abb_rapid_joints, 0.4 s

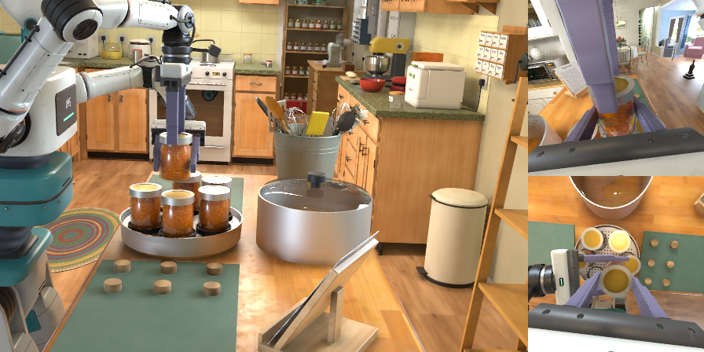R joints 143 20 -118 93 138 -85 65, 406 -83 264, 0 -1 -100, -12 -99 1, 73. L joints 102 37 -107 113 -23 18 -66, 406 -105 200, 0 -94 -34, -100 0 1, 72. Torso joints 387. Camera 496 -1515 561, 8 96 -26, 100 -7 5
T_ROB_R: MoveAbsJ [142.9,19.8,-118.0,93.2,138.2,-85.4,65.1], vmax, fine, tool0;
T_ROB_R: g_MoveTo 72.9;
T_ROB_L: MoveAbsJ [102.3,37.2,-106.9,112.8,-22.6,17.7,-66.0], vmax, fine, tool0;
T_ROB_L: g_MoveTo 71.5;
Set_torso [387.4];

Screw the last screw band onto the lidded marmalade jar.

T_ROB_R: MoveAbsJ [143.1,20.1,-118.1,93.5,138.5,-84.8,115.3], vmax, fine, tool0;
T_ROB_R: g_MoveTo 63.1;
T_ROB_L: MoveAbsJ [102.4,37.4,-106.6,113.0,-22.7,17.4,-66.1], vmax, fine, tool0;
T_ROB_L: g_MoveTo 61.5;
Set_torso [386.5];
